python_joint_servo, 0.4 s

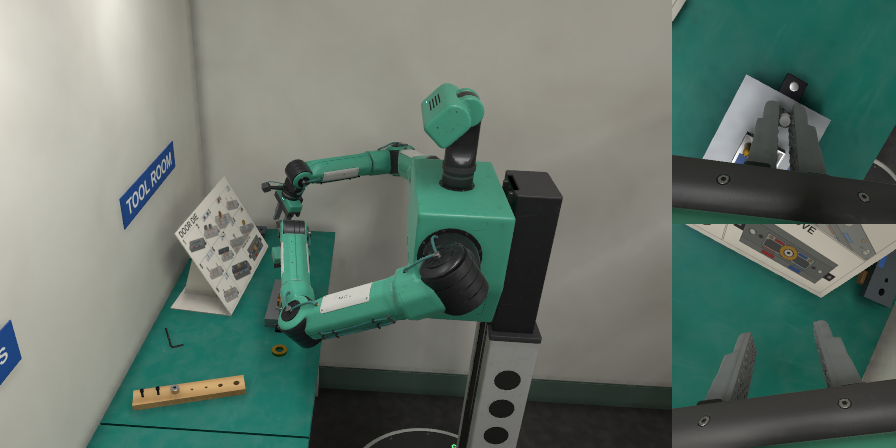R joints 36 74 -41 113 -122 81 0, 548 -485 153, 33 -16 -93, 50 -80 32, 48. L joints 55 -14 -77 73 -134 76 11, 493 -306 65, 13 -37 -92, -94 -34 0, 10. Torso joints 673. Base. Camera 247 1253 1071, 6 -88 -46, -100 -8 3
right.servo_j([0.629, 1.293, -0.710, 1.971, -2.130, 1.409, 0.003])
right.gripper.move(0.048)
left.servo_j([0.955, -0.249, -1.339, 1.280, -2.335, 1.326, 0.184])
left.gripper.move(0.010)
torso.move(0.673)
base.move(0.000, 0.000, 0.000)

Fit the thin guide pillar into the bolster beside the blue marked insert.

left.servo_j([0.945, -0.249, -1.348, 1.266, -2.341, 1.309, 0.179])
left.gripper.move(0.000)
